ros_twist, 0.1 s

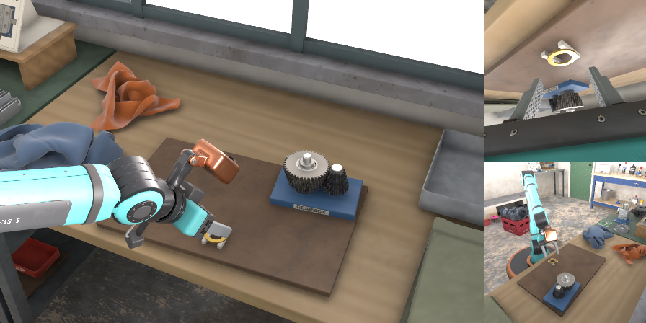R 424 -235 866, 60 -30 -74, 45 89 0, 66. Camera -295 -567 1642, 73 27 -63, 35 -94 -1

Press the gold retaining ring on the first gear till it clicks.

twist: {linear: {x: 0.029, y: -0.013, z: -0.073}, angular: {x: 0.00, y: 0.00, z: 0.00}}
gripper: {position: 0.066}
